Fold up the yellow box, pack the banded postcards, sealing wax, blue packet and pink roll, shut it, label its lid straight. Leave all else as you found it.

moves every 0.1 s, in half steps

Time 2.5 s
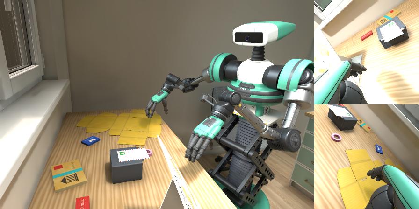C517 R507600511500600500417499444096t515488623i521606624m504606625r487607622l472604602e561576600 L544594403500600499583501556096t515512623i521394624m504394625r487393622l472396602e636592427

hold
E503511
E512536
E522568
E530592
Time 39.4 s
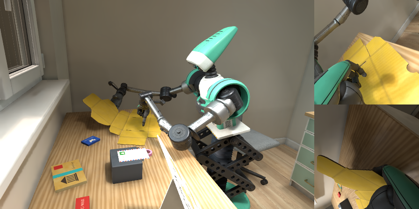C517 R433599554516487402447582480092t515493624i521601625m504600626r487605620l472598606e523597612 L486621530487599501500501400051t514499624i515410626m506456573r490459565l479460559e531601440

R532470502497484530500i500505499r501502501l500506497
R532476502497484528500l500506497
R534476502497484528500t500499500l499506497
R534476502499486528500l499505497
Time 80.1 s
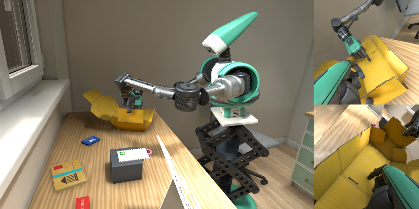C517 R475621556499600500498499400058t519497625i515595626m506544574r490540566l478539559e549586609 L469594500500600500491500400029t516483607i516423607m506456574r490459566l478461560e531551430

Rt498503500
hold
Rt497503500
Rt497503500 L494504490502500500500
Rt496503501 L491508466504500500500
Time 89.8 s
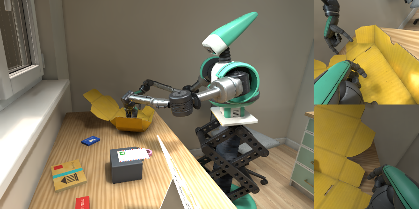C517 R461616578497591459400499506057t515498625i515596626m506544574r490540566l478539559e566594618 L471620519500600500495500400040t515490624i515414625m506456573r490459564l478461559e528562442

R473516467502482508500
R500500456502484508500
R533482465500488506500
R553470472500492504500
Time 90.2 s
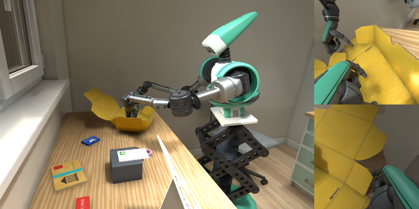C517 R461616572496591459400494495058t515498625i514597625m506544574r490540566l478539559e565595616 L470621519500600501495501400040t515490624i516414625m506456573r490459564l478461559e528562442

R553468464500500500500
R538474441500508496500i501498500
R517484413500516490500
R502494396500520488500
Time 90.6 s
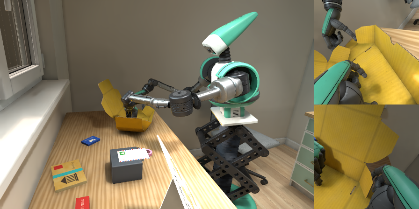C517 R469611564496591459400494498057t515498625i515596625m506544574r490540566l478539559e568597615 L471621519500600501495501400040t515490624i515414625m506456573r490459564l478461559e528562442

R492498392500516492500
R493500424500510494500i502499501
R498500502
R503502574t501499500
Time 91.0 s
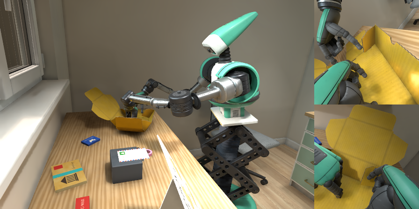C517 R469610548497591460400500508056t515498625i516595626m506544574r490540566l478539559e563599607 L470621519500600501495501400040t515490624i516413625m506456573r490459564l478461559e528562442

R508502612
R510500614i500501500
R514494608500496504500
R513488588504488508500i499501500
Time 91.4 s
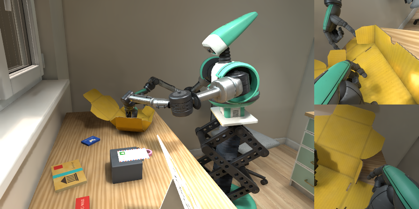C517 R471609567496591459400499508058t515497625i516596626m506544574r490540566l478539559e572596619 L471621519500600501495501400040t515490624i516414625m506456573r490459564l478461559e528562442

R510480552508480514500t500501500
R505476520511472520500
R504474500511470522500
R502474494511470522500
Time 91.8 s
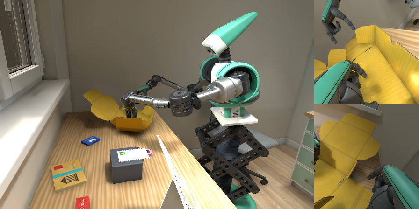C517 R474604577490593464402486490057t515498625i515596626m506544574r490540566l478539559e576593626 L471621519500600501495501400040t515490624i516414625m506456573r490459564l478461559e528562442

R502476492511470522500
R502476492509468522500
R500478488507466520500
R495482484503466516500
